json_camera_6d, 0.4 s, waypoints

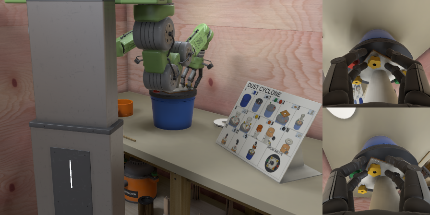R 137 -108 1855, -21 91 37, -55 20 -81, 40, tips 19 -28 146, 18 28 146, -18 28 146, -18 -28 146. L -24 -123 1905, 22 96 18, 44 -26 86, 41, tips 18 28 147, 18 -28 146, -18 -28 147, -18 28 147. Base. Camera 594, 0 -96 -27
{"right": {"position": [0.137, -0.108, 1.855], "rotation": [0.807, 0.376, -0.455, -0.550, 0.199, -0.811], "gripper": 0.040, "thumb": [0.019, -0.028, 0.146], "index": [0.018, 0.028, 0.146], "middle": [-0.018, 0.028, 0.146], "ring": [-0.018, -0.028, 0.146]}, "left": {"position": [-0.024, -0.123, 1.905], "rotation": [-0.873, 0.115, 0.475, 0.435, -0.258, 0.863], "gripper": 0.041, "thumb": [0.018, 0.028, 0.147], "index": [0.018, -0.028, 0.146], "middle": [-0.018, -0.028, 0.147], "ring": [-0.018, 0.028, 0.147]}, "base": [0.000, 0.000, 0.000]}

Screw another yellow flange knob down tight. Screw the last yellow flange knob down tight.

{"right": {"position": [0.133, -0.110, 1.863], "rotation": [0.927, 0.202, 0.316, 0.263, 0.251, -0.931], "gripper": 0.030, "thumb": [0.019, -0.022, 0.146], "index": [0.018, 0.022, 0.146], "middle": [-0.018, 0.023, 0.146], "ring": [-0.018, -0.021, 0.146]}, "left": {"position": [-0.018, -0.122, 1.897], "rotation": [-0.925, 0.335, -0.180, -0.273, -0.254, 0.928], "gripper": 0.029, "thumb": [0.018, 0.021, 0.147], "index": [0.018, -0.023, 0.146], "middle": [-0.018, -0.021, 0.147], "ring": [-0.018, 0.021, 0.147]}, "base": [0.000, 0.000, -0.001]}
